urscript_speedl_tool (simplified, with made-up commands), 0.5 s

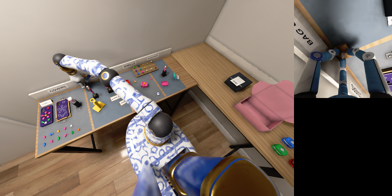R -499 630 483, -4 100 8, -55 4 -83, 24, tips 0 -20 147, 17 10 146, -17 10 147. Base. Camera 1511, 0 87 50, 100 0 0

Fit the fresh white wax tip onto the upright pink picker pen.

speedl(in_tool([0.000, 0.000, 0.000, 0.00, 0.00, 0.00]), a=5)
rq_move(255)
set_thumb([0.000, 0.016, 0.000])
set_index([-0.009, -0.007, 0.001])
set_middle([0.014, -0.008, 0.000])
set_base([0.000, 0.000, 0.000])
